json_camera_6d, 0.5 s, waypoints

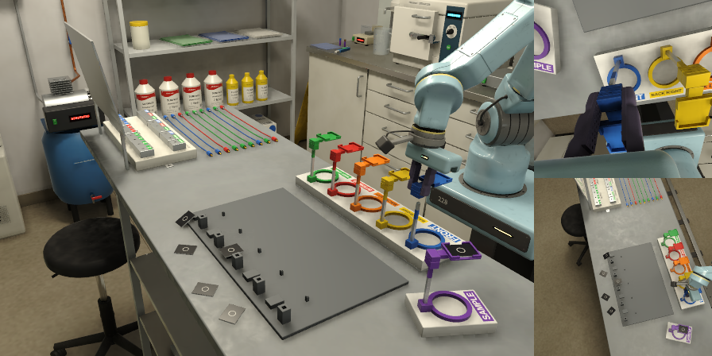R 300 13 958, -11 92 37, -50 -37 78, 23. Base. Camera 612, -1 -90 -44
{"arm": {"position": [0.300, 0.013, 0.958], "rotation": [-0.856, 0.098, -0.507, -0.504, -0.374, 0.779], "gripper": 0.023}, "base": [0.000, 0.000, 0.000]}

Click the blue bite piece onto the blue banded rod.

{"arm": {"position": [0.302, 0.014, 0.958], "rotation": [-0.856, 0.100, -0.506, -0.504, -0.375, 0.778], "gripper": 0.000}, "base": [0.000, 0.000, 0.000]}
